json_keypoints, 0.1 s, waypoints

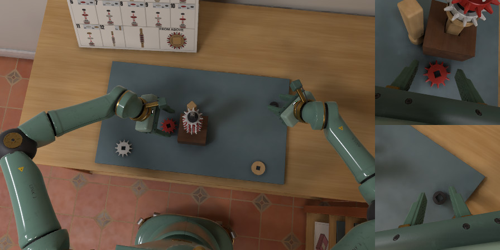R 618 -247 59, 36 43 -82, 79 -62 2, 43. L 510 94 46, -2 -57 -82, -100 2 2, 70. Base. Camera 274 -21 1125, 21 5 -98, 13 -99 -2
{"right": {"points": [574.1, -299.1, 157.4, 593.0, -227.5, 57.9, 642.5, -266.5, 59.2]}, "left": {"points": [512.2, 162.7, 144.3, 464.4, 94.5, 46.9, 554.6, 92.9, 45.5]}, "base": [0.0, 0.0, 0.000]}

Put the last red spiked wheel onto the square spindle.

{"right": {"points": [574.5, -299.3, 157.8, 593.8, -227.5, 58.4, 642.9, -267.1, 59.4]}, "left": {"points": [509.2, 163.5, 135.5, 462.9, 95.0, 37.5, 553.2, 94.2, 36.9]}, "base": [0.1, -0.3, -0.001]}
